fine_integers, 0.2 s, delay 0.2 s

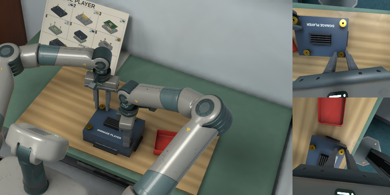R 503 -81 893, 0 0 -100, -97 -24 0, 34. L 614 87 893, 0 0 -100, -22 98 0, 34. Base. Camera -455 -482 2214, 65 23 -72, 40 -91 7
50282,-8147,89339,24703,-19379,53,3427,61419,8710,89309,3492,-31213,32,3356,0,0,0

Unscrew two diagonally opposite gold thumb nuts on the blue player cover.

50248,-8142,89360,24640,-19445,35,1327,61417,8709,89287,3288,-31235,6,1355,-8,-13,-3
